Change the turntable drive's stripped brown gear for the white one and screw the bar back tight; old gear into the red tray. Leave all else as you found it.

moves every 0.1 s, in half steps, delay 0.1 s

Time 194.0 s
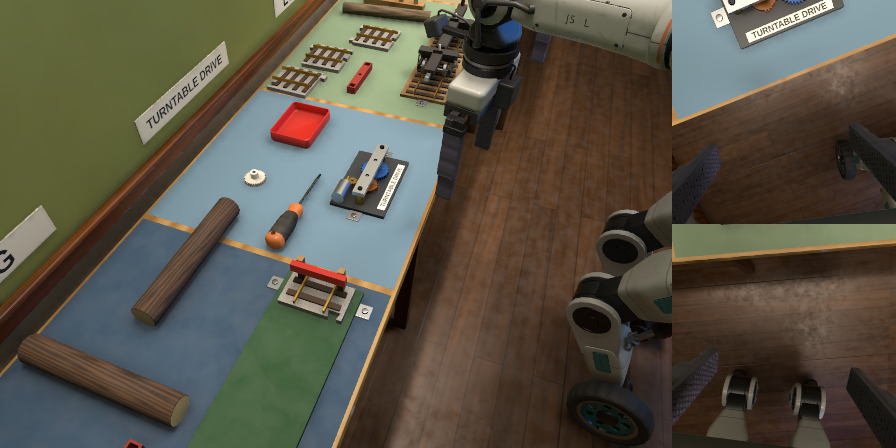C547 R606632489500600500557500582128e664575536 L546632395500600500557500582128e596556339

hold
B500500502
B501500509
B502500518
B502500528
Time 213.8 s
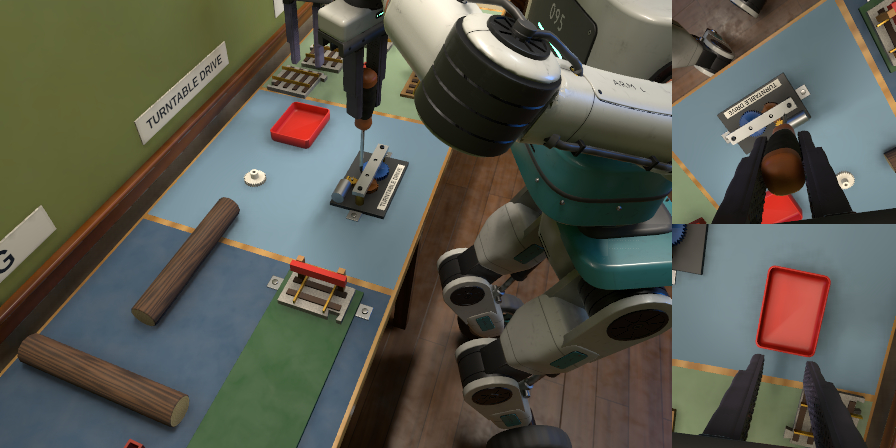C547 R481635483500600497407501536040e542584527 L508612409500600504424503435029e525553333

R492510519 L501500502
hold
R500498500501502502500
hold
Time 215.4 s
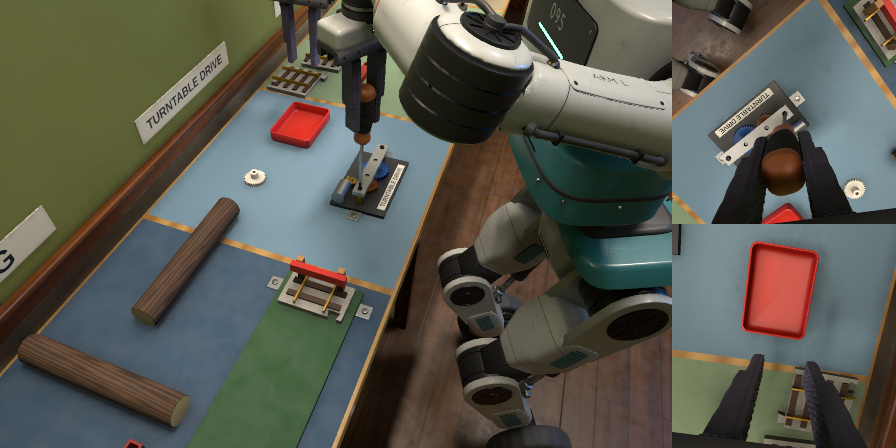C547 R480636486500600500407500538040e542584527 L507620410500600500421500439029e523557337

L498506501502404499500
L500506503500386500500e508478501
L500504503500384500500
L498504501500384500500e510476503
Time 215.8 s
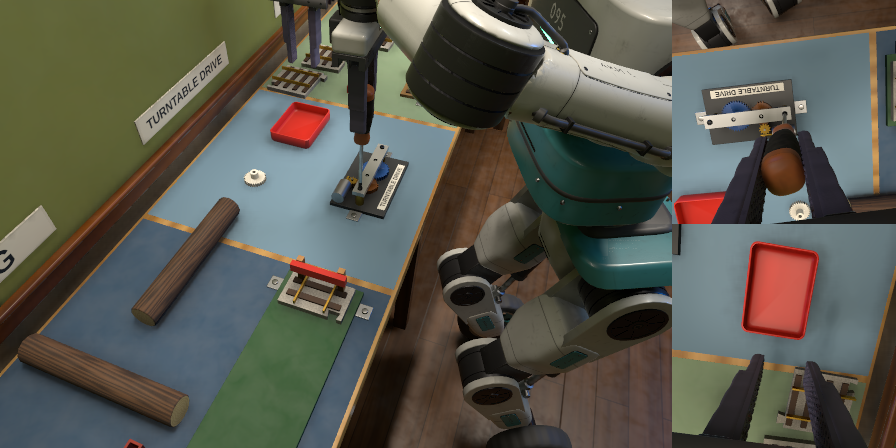C547 R480636486500600500407500538040e542584527 L507621410500600500487500401029e525552337

L498504501500384500500
L500504500500384500500e512474503
L500504500500384500500
L500504500500384500500e514474505
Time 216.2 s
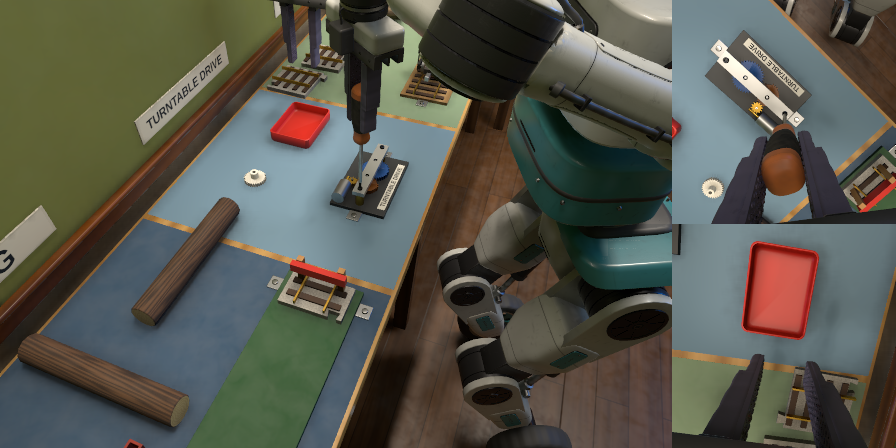C547 R480637486500600500407500538040e542585527 L507621410500600500567500426029e528547338

L500504500500384500500
L500504500500384500500e516470508
L500504500500384500500
L500504500500384500500e518468511
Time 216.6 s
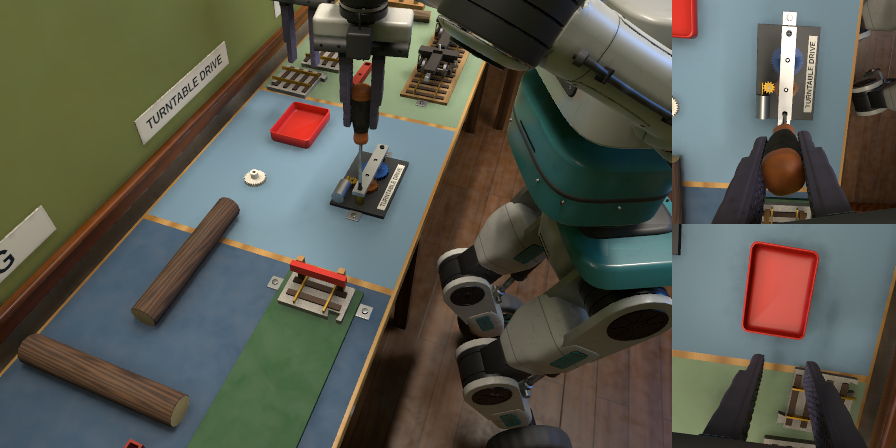C547 R480636486500600500407500538040e542585527 L507621410500600500600500503029e531541340

L500504497500384500500
L500504497500384500500e522468513
L502504499500384500500
L502504499500384500500e524466522
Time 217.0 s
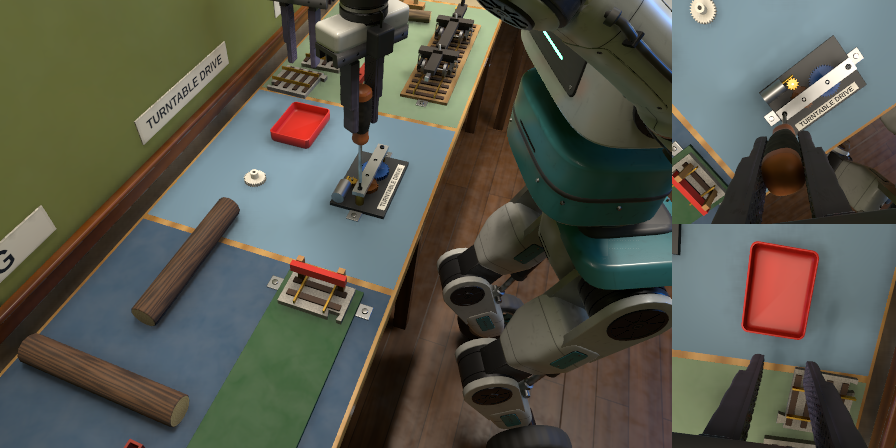C547 R480637486500600500407500538040e542585527 L507621409500600500562500578029e535534343

L502504499500384500500
L502504499500384500500e511486512
L503504500500386500500e502500503
L503504500502386499500e498502501
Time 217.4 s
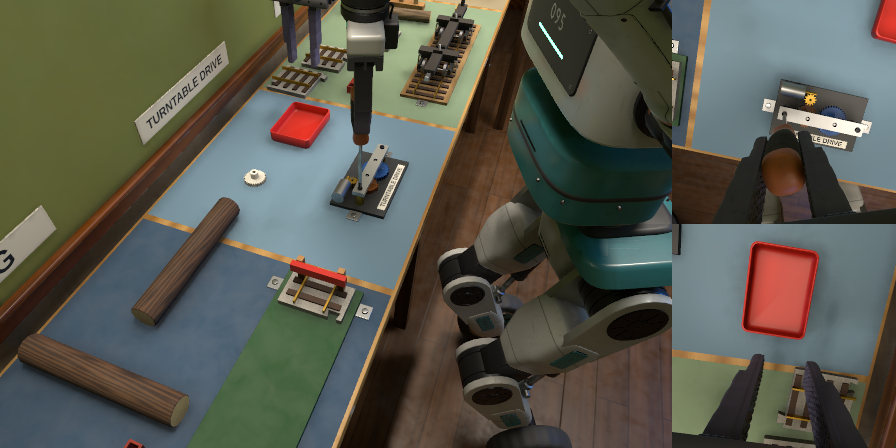C547 R480637486500600500407500538040e542585527 L507621409500600500480500598029e539530345

L501504502502384499500e497504500
L501504502502384499500e498500501
L501504502502392499500e497502500
L501504502502434499500
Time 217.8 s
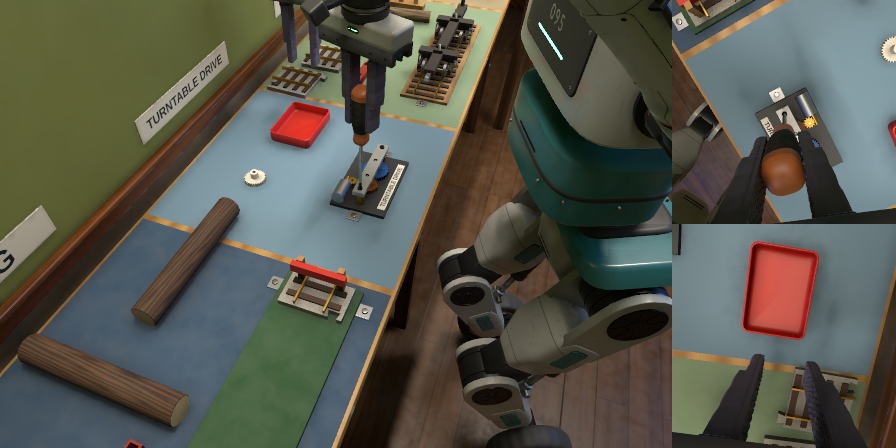C547 R480636486500600500407500538040e542584527 L507621409500600500413500550029e539530345

L501504502502476499500
hold
hold
L501492502502504499500
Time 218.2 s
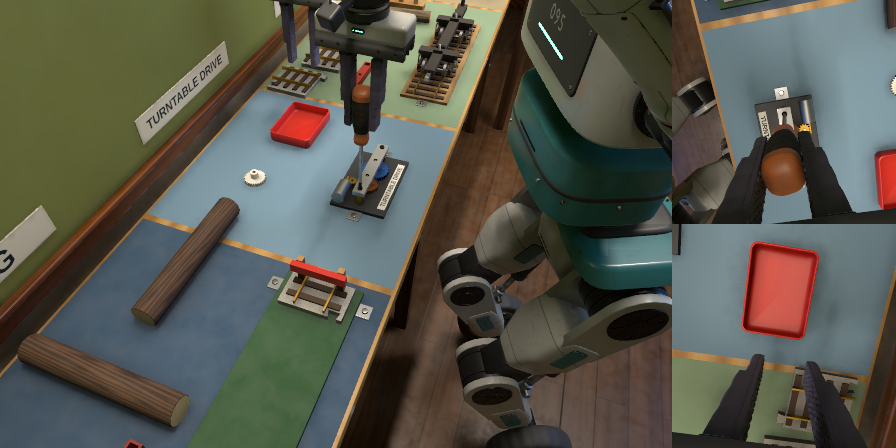C547 R480636486500600500407500538040e542585527 L507621409500600500409500541029e539529346

L500484500502514499500
L500484500500550500500
L500494500500586500500
L498500501500606500500e477530483
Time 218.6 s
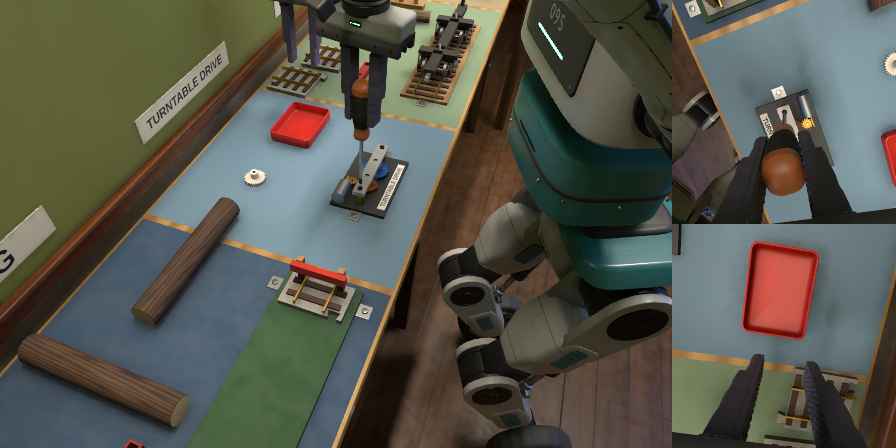C547 R480636486500600500407500538040e542585527 L507618410500600500429500570029e536532343

L497500500500610500500
L499500498500612500500e479530486
L500500500500612500500
L498500501500612500500e483530491
